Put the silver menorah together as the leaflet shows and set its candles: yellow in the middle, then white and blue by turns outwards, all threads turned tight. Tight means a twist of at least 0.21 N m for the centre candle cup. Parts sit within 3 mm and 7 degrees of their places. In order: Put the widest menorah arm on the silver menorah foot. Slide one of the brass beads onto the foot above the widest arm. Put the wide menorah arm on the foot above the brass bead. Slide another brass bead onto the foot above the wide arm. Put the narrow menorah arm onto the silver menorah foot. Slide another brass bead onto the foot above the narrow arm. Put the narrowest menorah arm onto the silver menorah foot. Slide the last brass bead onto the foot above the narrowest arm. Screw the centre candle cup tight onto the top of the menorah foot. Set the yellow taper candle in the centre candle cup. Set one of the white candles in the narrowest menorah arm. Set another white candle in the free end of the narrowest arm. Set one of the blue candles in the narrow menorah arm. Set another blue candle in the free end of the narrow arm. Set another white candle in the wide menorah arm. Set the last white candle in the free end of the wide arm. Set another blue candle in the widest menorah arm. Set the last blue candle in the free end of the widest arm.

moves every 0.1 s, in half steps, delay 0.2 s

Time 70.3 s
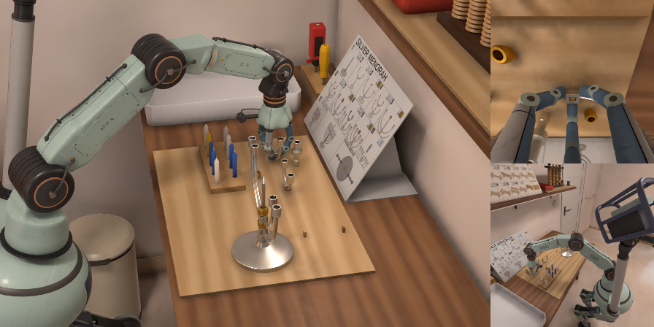C533 R518796717500600500533501595022t500481648i518510648m486508648e450706671

hold
hold
R500478500
R500456498
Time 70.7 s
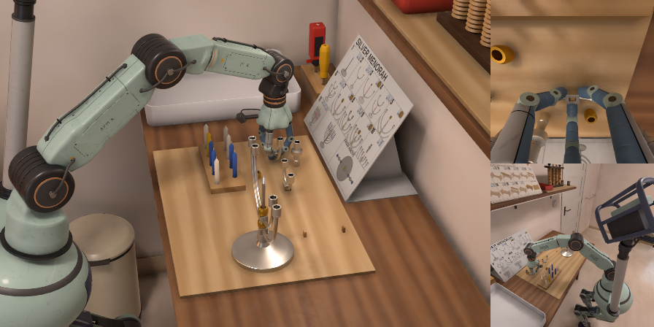C533 R518796717499600500533501595019t500482647i516509647m487507646e450706671

R500436492t500517491i477486486m520489487
R498426482t500516492i479487487m518490488
R496416460t500517492i478486487m520489488
R493414440t500519490i475485484m522487485
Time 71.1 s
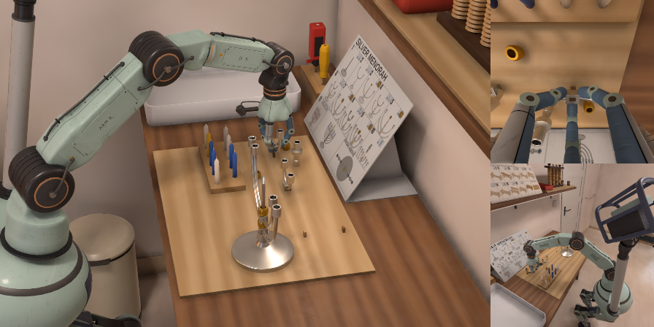C533 R518789716500600500533500595019t500482647i516509647m487507646e449703670

R492420426t500521489i473484482m524486483
R495426417t500522488i472483481m525486482
R493434411
R491438410
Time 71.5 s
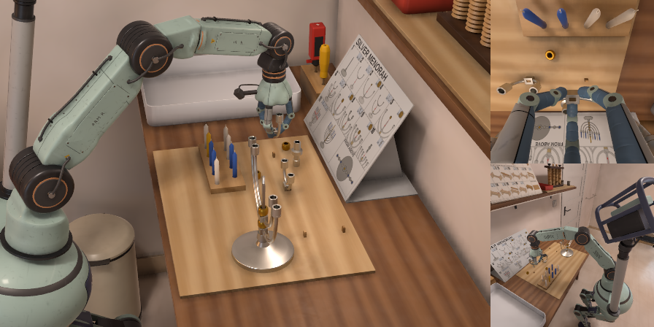C533 R517773707500600500533500595019t500482646i516509647m487507646e443693662

R490440406498502500500
R493444408
R492448406
R492450404
